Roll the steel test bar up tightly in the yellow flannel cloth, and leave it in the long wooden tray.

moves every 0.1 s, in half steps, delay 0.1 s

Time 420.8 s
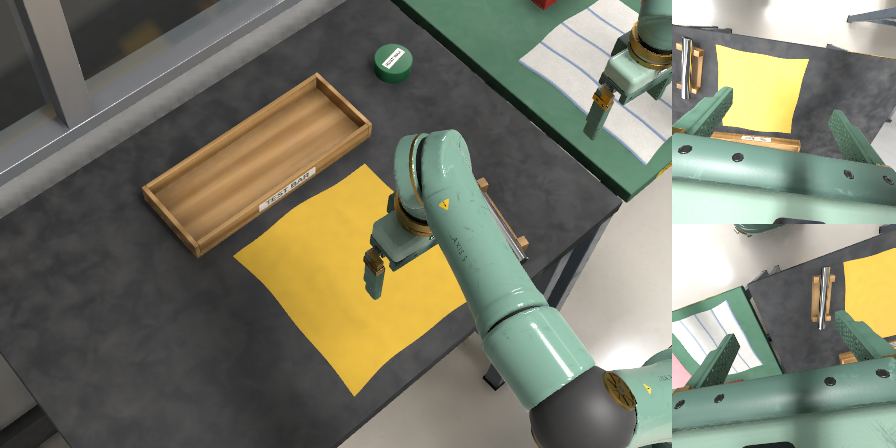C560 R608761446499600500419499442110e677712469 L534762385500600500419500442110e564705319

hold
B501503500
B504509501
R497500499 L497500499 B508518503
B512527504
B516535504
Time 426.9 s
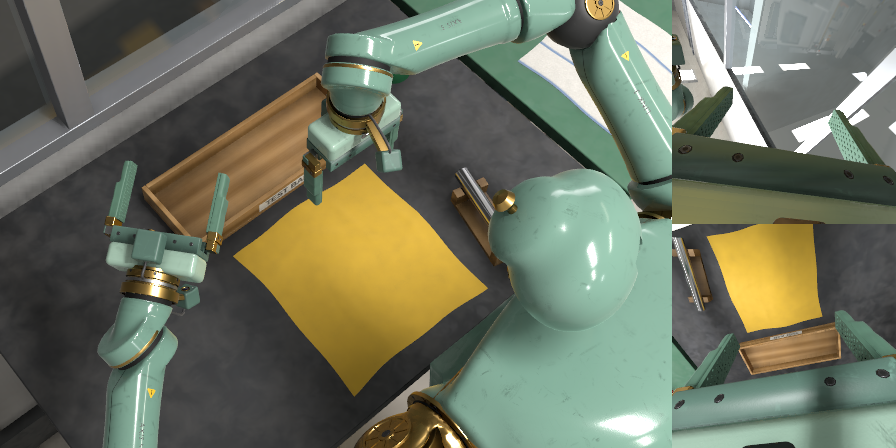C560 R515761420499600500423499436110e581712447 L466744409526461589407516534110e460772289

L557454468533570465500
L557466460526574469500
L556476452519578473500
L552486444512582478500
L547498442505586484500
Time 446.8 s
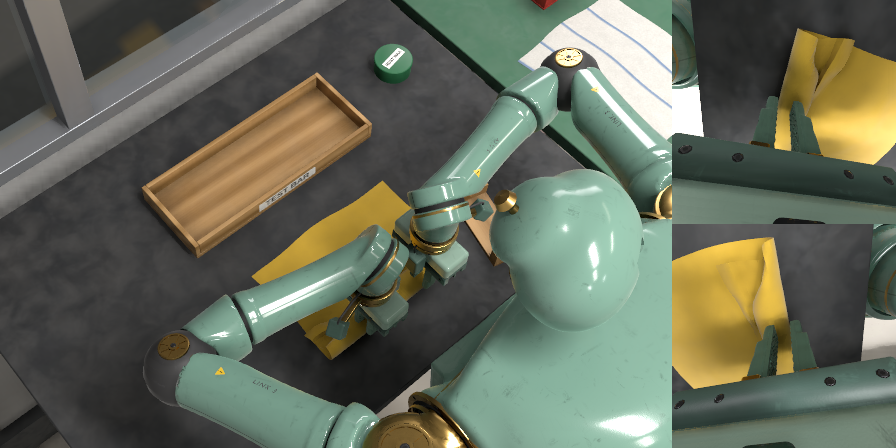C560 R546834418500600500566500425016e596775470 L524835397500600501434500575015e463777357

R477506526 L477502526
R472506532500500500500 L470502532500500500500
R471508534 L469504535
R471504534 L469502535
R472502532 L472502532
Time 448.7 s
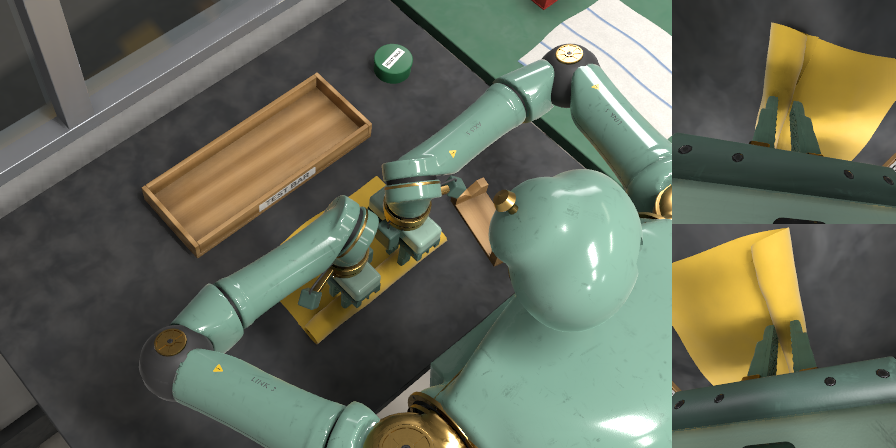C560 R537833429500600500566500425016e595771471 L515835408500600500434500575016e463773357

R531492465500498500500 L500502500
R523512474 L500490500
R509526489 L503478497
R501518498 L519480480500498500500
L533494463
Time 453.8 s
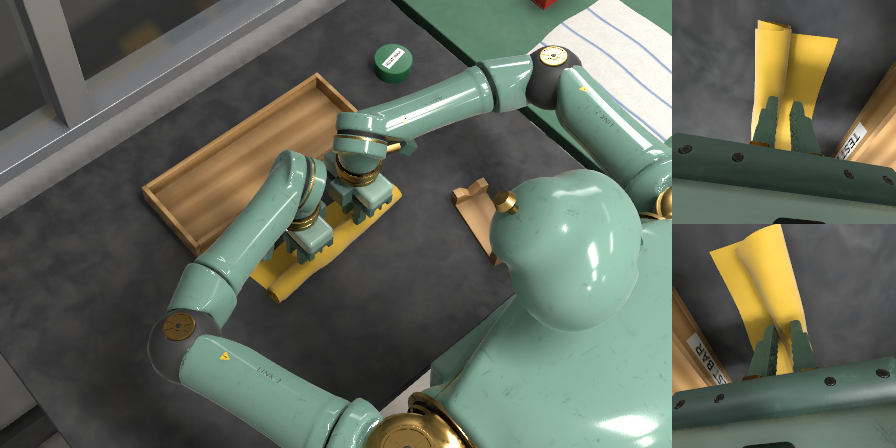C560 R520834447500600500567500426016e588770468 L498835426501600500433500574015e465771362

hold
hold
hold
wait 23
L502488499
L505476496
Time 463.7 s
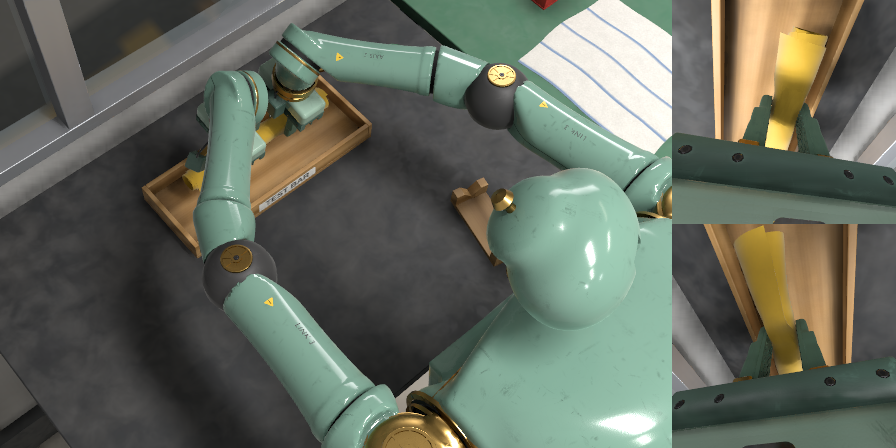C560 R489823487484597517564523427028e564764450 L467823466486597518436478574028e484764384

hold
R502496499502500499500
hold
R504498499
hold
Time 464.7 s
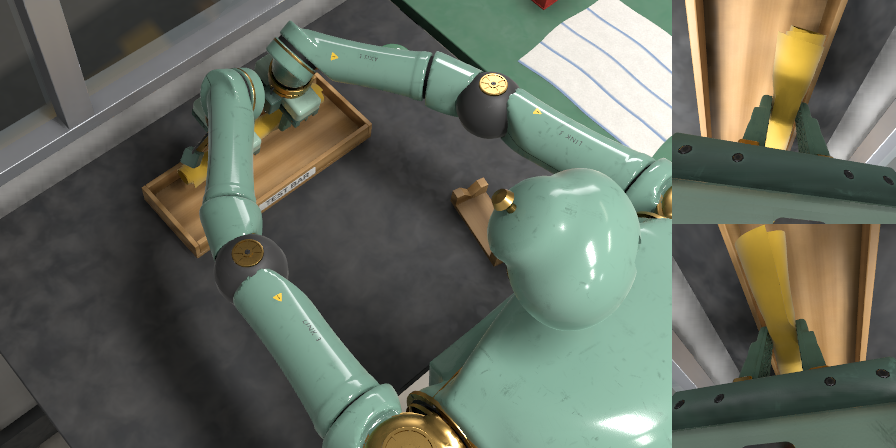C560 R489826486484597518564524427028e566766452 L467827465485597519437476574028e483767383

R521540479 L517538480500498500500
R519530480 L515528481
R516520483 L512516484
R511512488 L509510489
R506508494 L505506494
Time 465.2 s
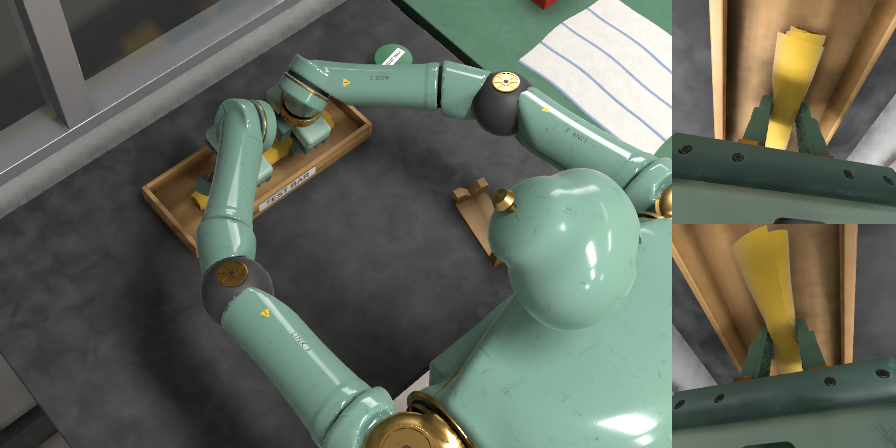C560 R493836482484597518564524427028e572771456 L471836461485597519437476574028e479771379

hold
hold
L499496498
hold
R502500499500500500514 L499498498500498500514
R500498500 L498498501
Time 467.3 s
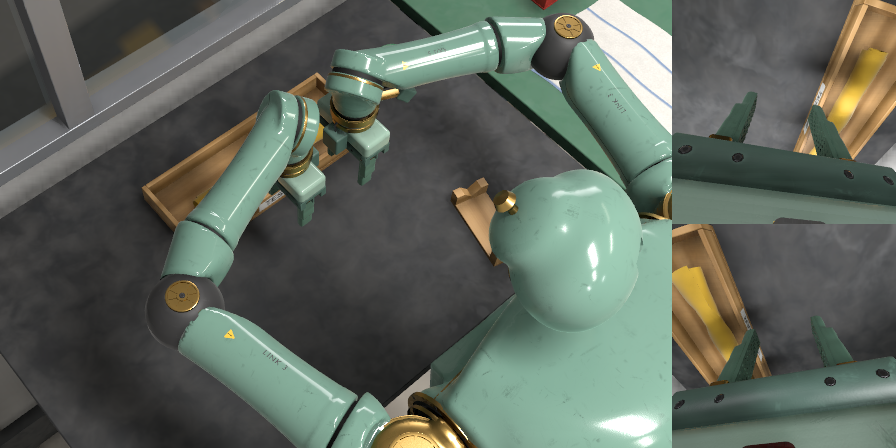C560 R517809455500600500565501424060e588754468 L494809433500600501435499576060e466755366

hold
hold
hold
hold
hold
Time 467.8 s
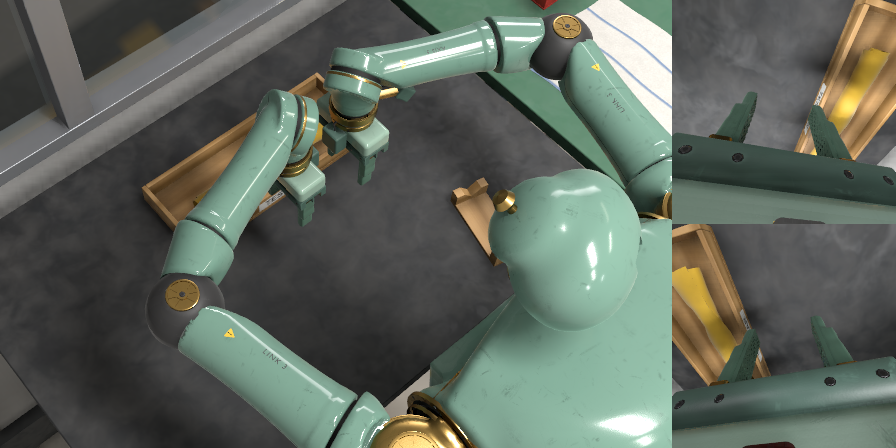C560 R517810455500600500565500424060e588754468 L494810433500600500435500576060e466755366

hold
hold
hold
hold
hold
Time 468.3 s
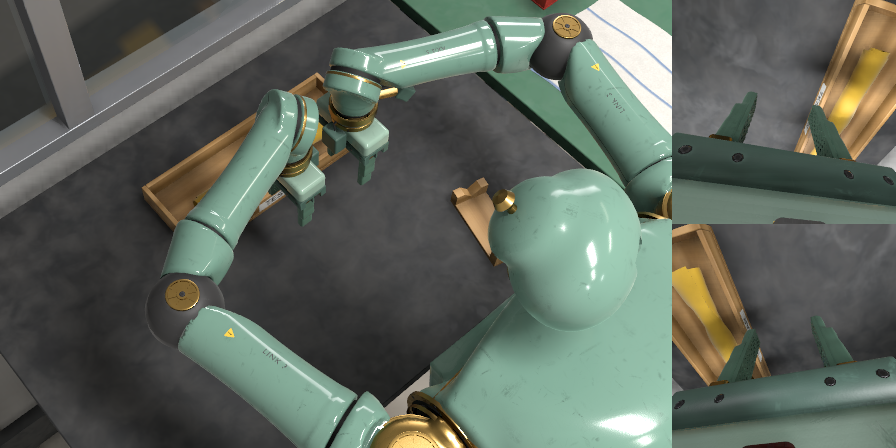C560 R517810455500600500565500424060e588754468 L494810433500600500435500576060e466755366

done
